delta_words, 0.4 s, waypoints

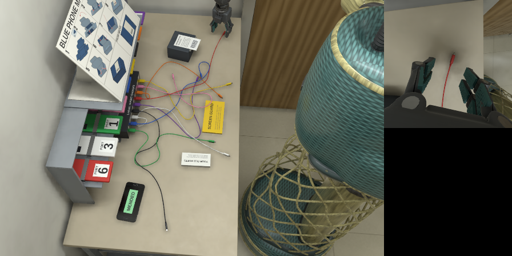R 149 1342 1412, 5 99 9, 88 0 -47, 66. Base. Camera 1396, 0 85 52, 100 0 0

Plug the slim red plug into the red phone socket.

R right 2 down 6 near 1 tipaway 0 close 40 B500500500
